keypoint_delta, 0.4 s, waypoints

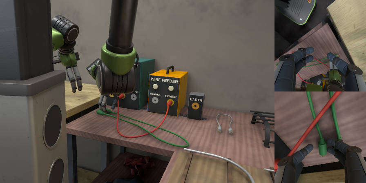R -128 343 1048, -2 98 19, -64 13 -75, 33, tips 0 -26 145, 12 25 147, -12 23 146. L -244 194 860, 18 98 10, -47 0 88, 33, tips 0 26 145, 12 -24 147, -12 -24 147. Base. Camera 1219, 1 23 97, 100 -4 0

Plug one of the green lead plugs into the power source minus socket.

R491503503499501500494500493t500500501i500500500m500503501 L501500501497500503501500496t500500499i500499500m500499500
